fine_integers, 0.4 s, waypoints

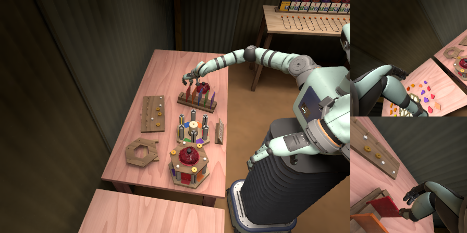R 542 -542 1017, -9 -23 -97, 89 -45 2, 18, tips 13 25 104, 20 55 106, 6 55 105. L 421 341 1529, 0 0 -100, -100 0 0, 81, tips 13 10 103, 18 -89 104, 3 -90 105. Base. Camera 639 583 1987, 0 -66 -76, -100 4 -3
54188,-54210,101661,25355,15602,-2963,1765,1291,2461,10449,1972,5493,10576,558,5480,10494,42147,34132,152930,-22204,22192,-25,8060,1272,1031,10332,1781,-8903,10426,346,-8953,10525,0,0,0

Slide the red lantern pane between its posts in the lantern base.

54265,-54177,100440,25316,15543,-2996,1795,1304,2427,10457,1968,5487,10577,560,5401,10460,42102,34190,152932,-22212,22200,-18,8060,1272,1031,10332,1781,-8903,10426,346,-8953,10525,13,-12,-1
